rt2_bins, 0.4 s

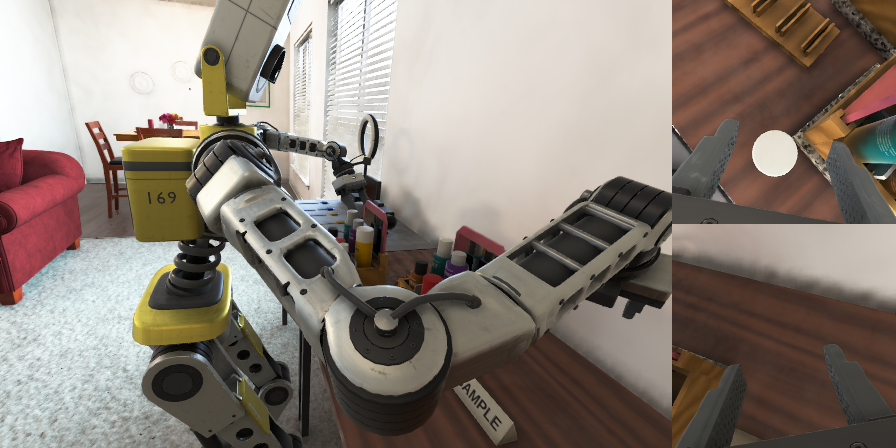R 551 -379 237, 58 34 -74, 50 -86 0, 60. L 417 241 182, 34 -46 -82, -80 -61 0, 68. Base. Camera 63 -665 473, 27 91 -33, 96 -27 5

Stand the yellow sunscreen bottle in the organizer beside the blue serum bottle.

0 128 128 128 128 128 128 116 124 135 105 128 128 128 98 128 128 128
